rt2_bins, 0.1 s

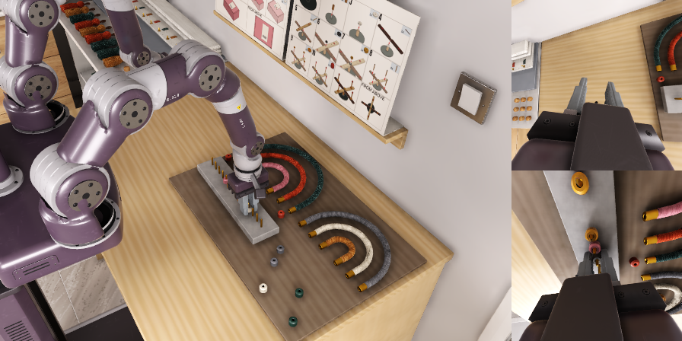R 460 -103 49, 1 0 -100, 100 0 1, 18. L 483 300 203, 67 18 -72, -18 -90 -39, 36. Base. Camera 36 -864 973, 37 64 -67, 86 -50 0

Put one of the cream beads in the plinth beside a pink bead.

0 128 128 128 128 128 128 171 128 128 128 128 128 128 158 128 128 128
